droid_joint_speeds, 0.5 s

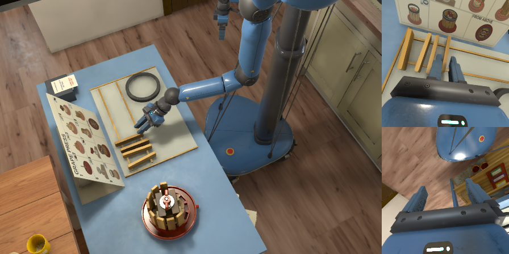R joints 0 -43 132 0 -89 0, 176 -215 909, 0 0 -100, 0 100 0, 94. L joints 13 -7 89 -22 -34 -148, 520 366 875, 67 37 -64, 52 -86 4, 21. Torso joints 802. Base. Camera 207 1213 2355, 5 -51 -86, -100 -7 -2

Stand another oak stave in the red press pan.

[0.00, 0.00, 0.00, 0.00, 0.00, 0.00, 0.00, -0.02, 0.02, -0.07, -0.03, 0.05, -0.07, 0.77, 0.000, 0.000, 0.000, 0.000]
